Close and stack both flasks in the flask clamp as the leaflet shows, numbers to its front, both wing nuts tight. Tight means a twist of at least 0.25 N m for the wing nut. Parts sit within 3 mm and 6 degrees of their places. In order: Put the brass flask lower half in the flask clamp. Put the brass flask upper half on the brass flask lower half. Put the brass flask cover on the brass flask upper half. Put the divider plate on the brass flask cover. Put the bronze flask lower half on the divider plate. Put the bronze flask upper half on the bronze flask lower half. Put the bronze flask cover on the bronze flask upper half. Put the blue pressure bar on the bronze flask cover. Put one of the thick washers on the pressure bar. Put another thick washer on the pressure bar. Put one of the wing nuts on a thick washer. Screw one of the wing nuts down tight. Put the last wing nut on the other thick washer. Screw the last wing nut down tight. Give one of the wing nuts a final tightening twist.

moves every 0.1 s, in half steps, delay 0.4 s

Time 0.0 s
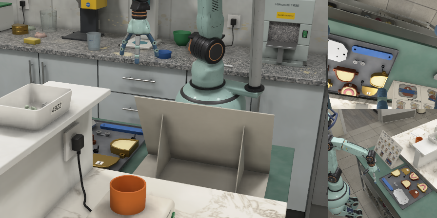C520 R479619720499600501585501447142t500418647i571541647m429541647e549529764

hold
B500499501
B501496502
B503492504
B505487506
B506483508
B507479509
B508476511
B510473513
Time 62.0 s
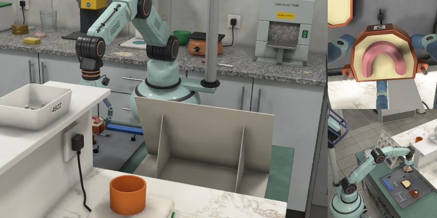C520 R449650626499600499555500417083t500450646i543524647m457523647e481561705

R601468525500504500500
R604466519500504498500
R607466516500504498500i471481491
R608466510500504498500
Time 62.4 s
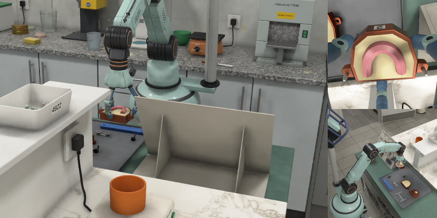C520 R471644633499600500552500415082t500450646i543524647m457523647e491550714

R604468507500504498500
R607470502500504498500
R609474502500504500500
R609480502500504500500
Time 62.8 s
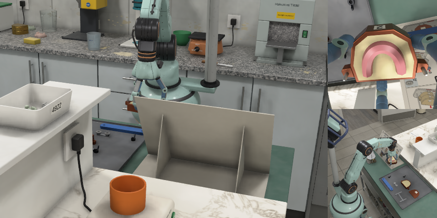C520 R494637637499600499550500413082t500450646i543524647m458524647e500545719

R607482502500504498500
R608486500500504498500
R611488500500504498500
R609494502500504500500
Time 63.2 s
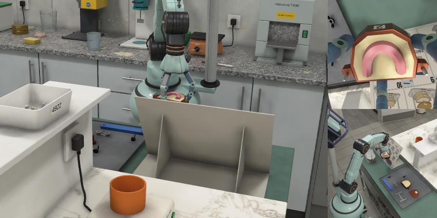C520 R518632637498600499547500412082t500450646i543524647m458524647e508545720

R609496502500504500500
R609496502498504498500
R605502501498504498500
R589528501500504498500
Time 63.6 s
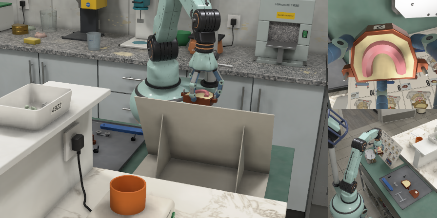C520 R542630637499600500544500410082t500450647i543524647m458524647e517548717

R567558501
R535578500
R510582500498500500500
R498572502
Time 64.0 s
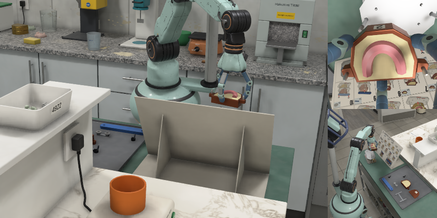C520 R565631636499600499541500409082t500450647i543524647m458524647e528554712

R498558502m529482491
R498530500
hold
hold
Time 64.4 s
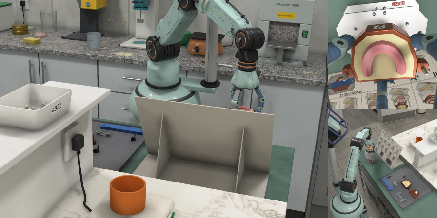C520 R572648636499600500540500408082t500450647i543524647m458524647e532560708

R500494502
hold
hold
R500500500
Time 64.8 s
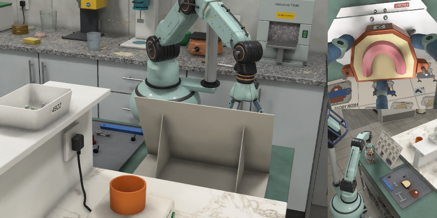C520 R572655636499600499540500408082t500450647i543524647m458523647e532561707

R500506500
R498510500
R498508500
R500508502
R500508502
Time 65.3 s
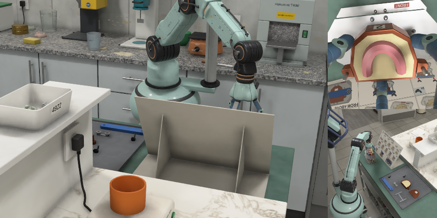C520 R572655636499600499540500408082t500450647i543524647m458523647e532561707

hold
R500498500
Ri471481491m529481491
hold
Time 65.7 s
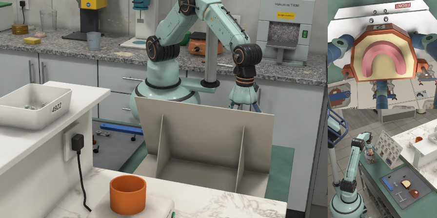C520 R572658636499600499540500408082t500450647i543524647m458523647e533562706

R500502500t500517498i478485495m522486495
Rt500506499i492495499m508495499
Rt500499500i501501500m499501500
Rt500497500i503502500m497502500
Rt500496500i504503500m496503500
Rt500494500i506504500m493505500
Rt500496500i504503500m495504500
Ri502502500
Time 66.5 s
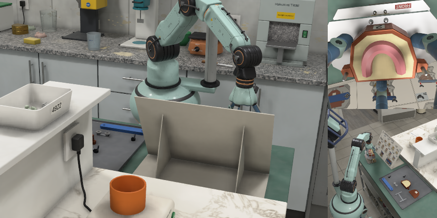C520 R572659636499600499540500408087t500447646i545525647m456524647e533562706

Rm500501500
hold
hold
hold
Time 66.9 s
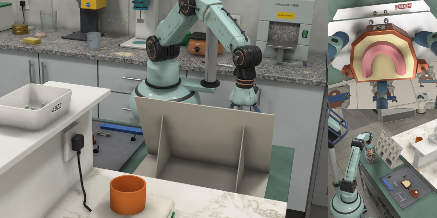C520 R572659636499600499540500408099t500442646i550528647m450529647e533562706

R500474500
R500446500
R500418502
R496406501502504498500t500501500
R469416501502516498500
R439440502502530500500
R414466504500546500500
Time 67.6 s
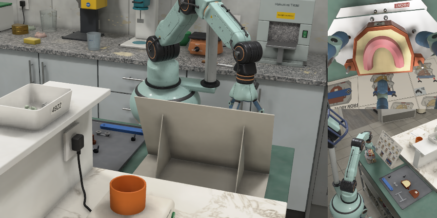C520 R572651636499600499540499408099t500442646i550528647m450529647e531559709

R400490506500554500500
R393500507502556500500
R392502506502556500500
R393504507500556502500
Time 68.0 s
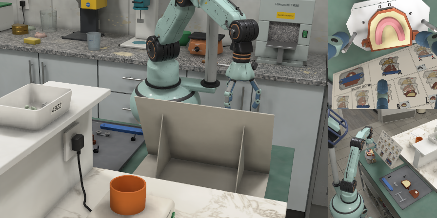C520 R563635637500600500524500403099t500443646i550528647m450529647e524551714

R392506506500558502500t500499500
R396508505502556502500
R393512507502556502500
R396516505500556500500
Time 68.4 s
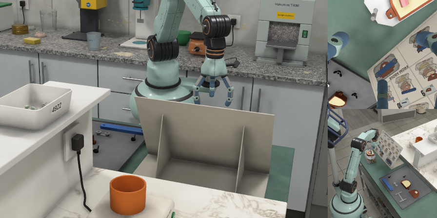C520 R539635639501600500482500402099t500443646i550528647m450529647e513546719

R393518507500558500500
R395520507500556502500
R395522507502556502500
R398524505502556502500
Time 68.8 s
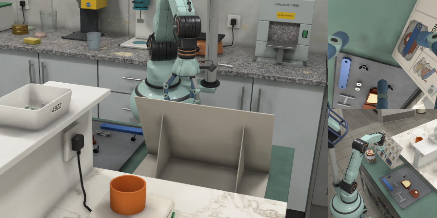C520 R519637640500600500447500415099t500442646i550528647m450529647e507544721

R396526505500556502500
R396526505500556502500
R398524505500556502500m499500500
R398526505500556502500
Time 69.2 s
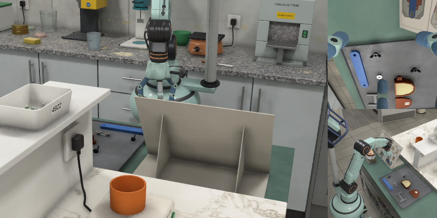C520 R493642643500600500413501450099t500442646i550528647m450529647e497544721

R397526507500556502500
R395526507500558502500
R398526505500556502500
R400532506500556502500
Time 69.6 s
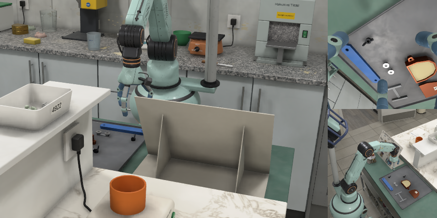C520 R471647644500600500400500491099t500442646i550528647m450529647e489547719

R400538506500560502500
R406546505500564500500
R418554505500562500500
R445554503500550502500
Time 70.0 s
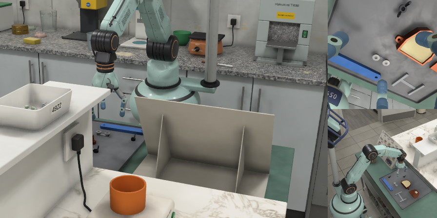C520 R451652646500600500404500528100t500442646i550528647m450529647e482550716

R473546502500536502500
R492526501500520502500
R498508502
hold
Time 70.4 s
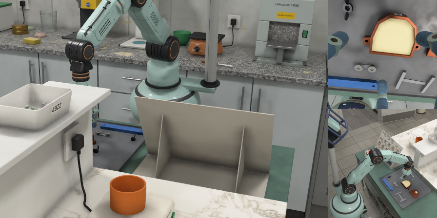C520 R429664648500600500431500572100t500442646i550528647m450529647e469560711

R500500500
R500502498
R500512498
R502524500
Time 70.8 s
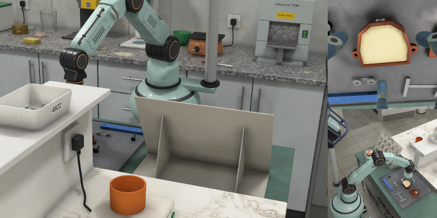C520 R427669648500600500441500581100t500442646i550528647m450529647e468562710

R502532500
R500534500
R500530500
R500528500
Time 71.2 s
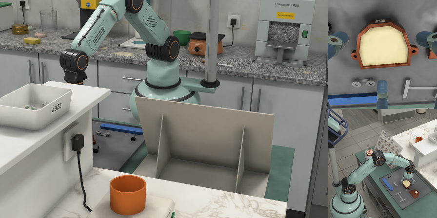C520 R427671648500600500440500580100t500442646i550528647m450529647e468563709

R500516500
hold
hold
Rt500506500i495497500m505498500
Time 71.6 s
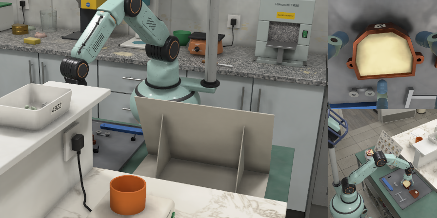C520 R427678648500600500440500580100t500442646i550528647m450529647e467566707

Rt500512500i489494500m510495500
Rt500511500m510494500
Rt500507500i495497500m510494500
Rt500499500i493496499m505497499
Rt500510499i481489497m518490497
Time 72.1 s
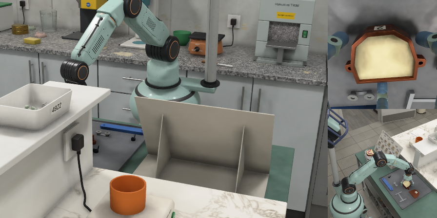C520 R427679648500600500440500580094t500445647i547527647m452528647e466566707

Rt500520496i469482491m529483492
Rt500523496i467482490m531482491
Ri468482490
hold
hold
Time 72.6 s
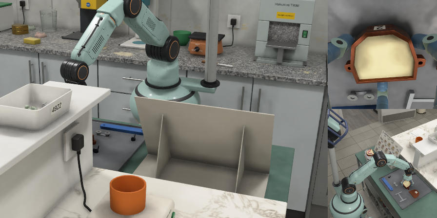C520 R427679648500600500440500580083t500450646i543524646m458524647e466566707

R500476500
R502448498500496500500
R512420498500480500500
R529404499500462500500
R555412497500446500500
R580430495502438500500i469481490m531484491
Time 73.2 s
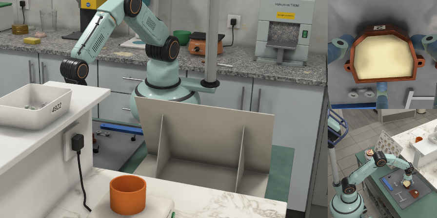C520 R427674648500600500439500579082t500450646i543524646m457524647e467564708

R594446495502438500500
R602454495500438500500
R602462495500440500500
R607466493500440498500
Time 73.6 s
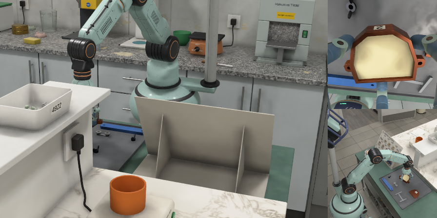C520 R438656647499600500415499552082t500450646i543524646m457524647e476554714

R608468494502442498500
R606468495502444498500
R604468495500444498500
R602468495500444498500i469480490
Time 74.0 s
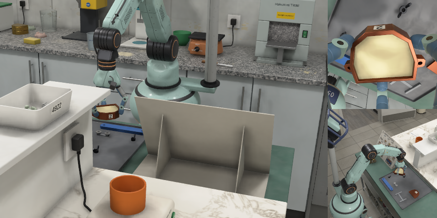C520 R460648645499600500400499508082t500450646i543524646m458524647e487547719

R604468495500444498500
R605468493500444498500
R607468493500442500500
R604472495500444500500
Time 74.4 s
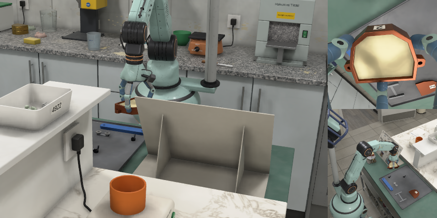C520 R484642643499600500406499466082t500450646i543524646m458524647e495544722

R608474494500442498500
R608476494500442498500
R607480493502442498500
R607484493502442498500
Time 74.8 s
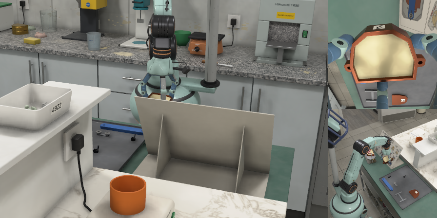C520 R506635642498600500429499429082t500450647i543523646m458524647e503542723

R608488494500444498500
R610492496500444498500
R610494496500442498500m529483491
R608496494500442498500
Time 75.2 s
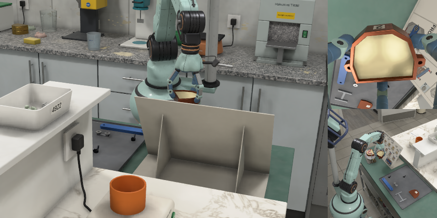C520 R530631640499600501466500406082t500450647i543523646m458524647e511544720

R608502494498444498500
R602512495498448500500
R576542496500460500500
R545570497500476498500
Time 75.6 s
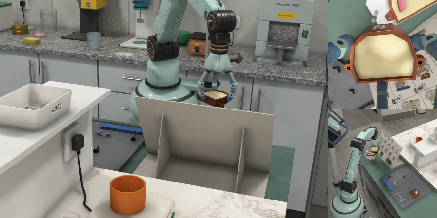C520 R554630638499600501509501400082t500450647i543523646m458524647e521550715

R518570499500490498500
R504554501
R498530502
hold
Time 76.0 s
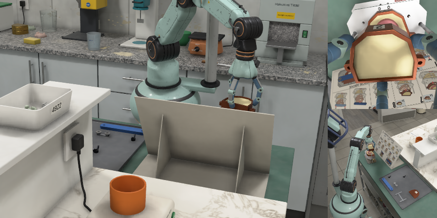C520 R571640637499600501539501408082t500450647i543523646m458524647e531557710

R498496500498500500500
hold
R500498502
R500504500
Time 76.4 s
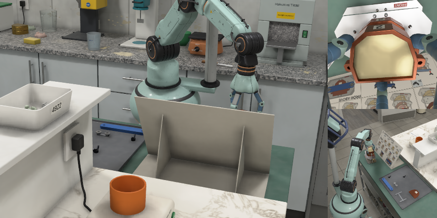C520 R572648637499600501540501408082t500450647i543523646m458524647e531559708

R500508498i470480490
R500512498
R500514500
R500516500
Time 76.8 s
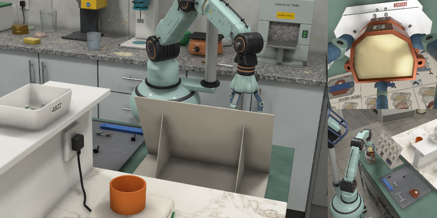C520 R572648636499600500540501408082t500450647i543523646m458524647e531559708

R500514500
hold
hold
R500502500t500518497i476485494m522487495
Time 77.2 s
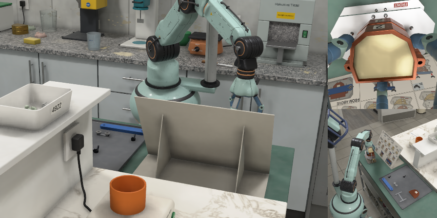C520 R572652636499600500540501408082t500450647i543523646m458524647e532560707

Rt500506499i492495499m508495499
Rt500499500i501501500m499501500
Rt500497500i503502500m497502500
Rt500496500i504502500m496502500
Rt500493500i506504500m493504500
Rt500496500i504504500
Rt500499500i502503500m497502500
Ri500501500
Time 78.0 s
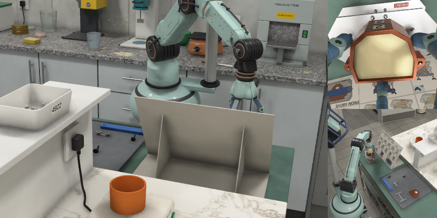C520 R572653636499600500540501408088t500446646i546525646m456525647e532561707

hold
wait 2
R500474500
R498446500
R491422503500504498500
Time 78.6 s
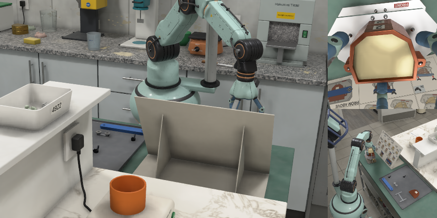C520 R572653636499600500540501408099t500442646i550528646m450528647e532561707

R477414504500510498500
R442440505500526500500
R409476509500540500500
R393494511500546500500
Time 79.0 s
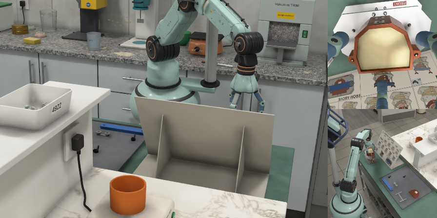C520 R571645636499600500540500408099t500442646i550528646m450528647e531559708

R391498512502548500500
R391502512502548500500
R391504510502546502500
R391504510500546502500
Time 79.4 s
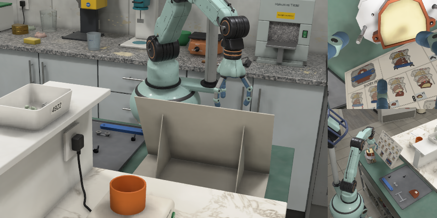C520 R557635638500600499519499402099t500442646i550528646m450528647e524551714

R393506511500548502500
R393510511502548502500
R393512511502546500500
R393514511500546500500
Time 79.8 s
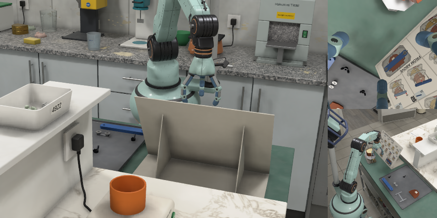C520 R530635641500600500478500402099t500442646i550528646m450528647e510544721

R392514513500548502500
R391518512502548502500
R393520511500546502500
R395520511500546502500
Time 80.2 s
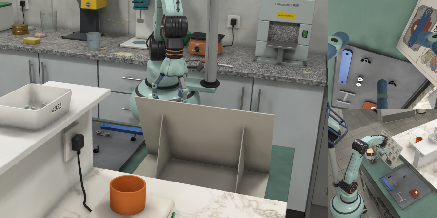C520 R509638644501600500449501414099t500442646i550528646m450528647e504542723

R393518511500548502500
R393520511502548502500
R393520511502548502500
R395520511500546502500
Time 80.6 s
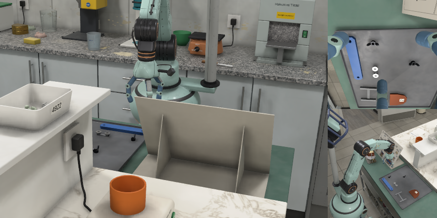C520 R483642647501600500419500441099t500442646i550528646m450528647e495542725

R393520511500546502500t500499500i500501500m499501500
R393520511500546502500
R392520513500548502500
R391520512500548502500
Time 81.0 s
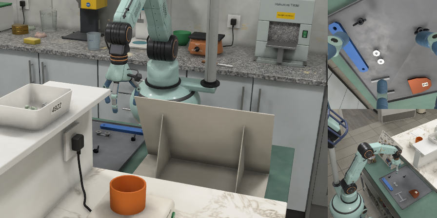C520 R459646650500600500403500474099t500442646i550528646m450528647e487545722

R393520511500546502500
R395520511500546502500
R395522511500548502500
R397528509500550502500
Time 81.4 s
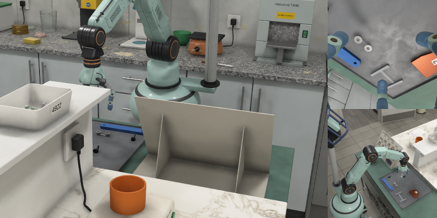C520 R436651653500600500401500510100t500442646i550529646m450529647e476550719

R399534510500550502500
R405548509500554502500
R417558509500554502500
R444560505500546502500
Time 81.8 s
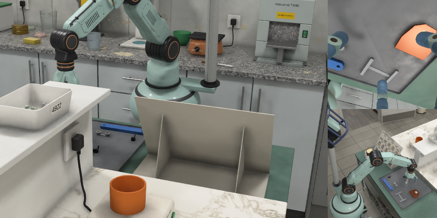C520 R413656656500600500411500545100t500442646i550529646m450529647e464558716

R473552502500532502500
R494530501500516502500
hold
R500500500
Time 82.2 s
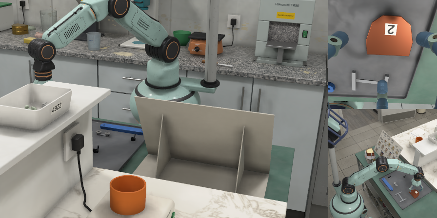C520 R395667658500600500435500576100t500442646i550529646m450529647e453570713

hold
R500502500
R500512500
R500522498500502500500
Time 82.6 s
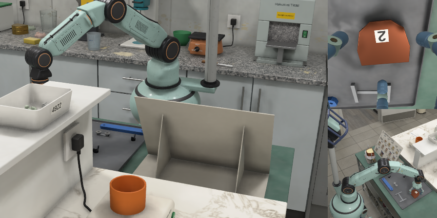C520 R394671658499600500440499580100t500442646i550529646m450529647e452572713

R500530498
R500534500
R502532500
R500526500
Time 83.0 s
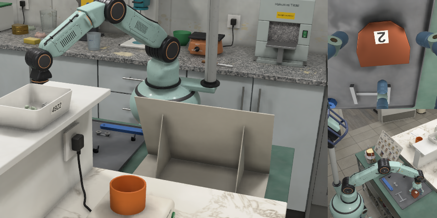C520 R394673658499600500441499580100t500442646i550529646m450529647e451573712

R500516500
hold
hold
R500500500t500507500i495497500m505497500
